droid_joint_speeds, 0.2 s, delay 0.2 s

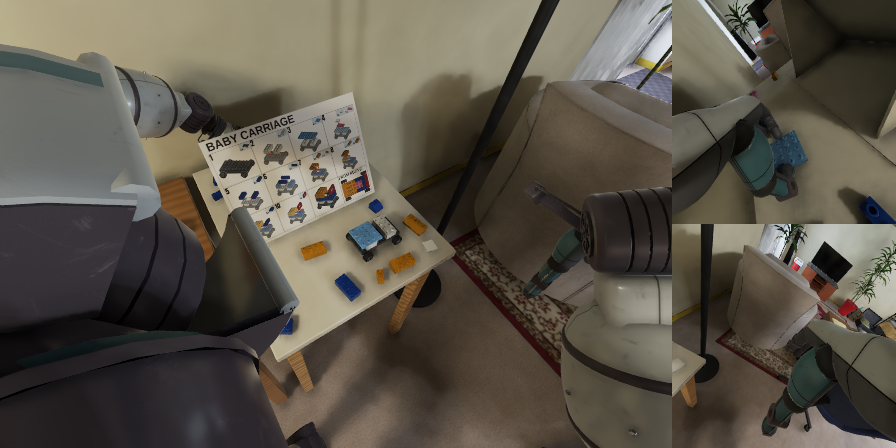R joints 56 9 -46 122 6 -115 49, 597 73 1000, 0 0 -100, 100 0 0, 119, tips 21 -14 152, 30 130 154, 6 130 155. L joints 126 110 -141 76 144 -31 -79, 313 860 759, 3 0 -100, -99 11 -3, 33, tips 24 -22 138, 24 -95 140, 9 -55 79. Torso joints 498. Base. Head 58 53. Camera 142 63 1457, 31 51 -80, 85 -52 0

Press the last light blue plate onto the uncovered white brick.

[0.00, 0.00, 0.00, 0.00, 0.00, 0.00, 0.00, 0.00, 0.000, 0.000, 0.000, 0.000, 0.000, 0.000, 0.000, 0.000, 0.000, 0.00, 0.00, 0.00, 0.00, 0.00, 0.00, 0.00, 0.70, -0.005, 0.002, 0.006, -0.005, -0.005, 0.006, 0.000, 0.000, 0.000, 0.000, 0.000, 0.000, 0.00, 0.00, 0.00]
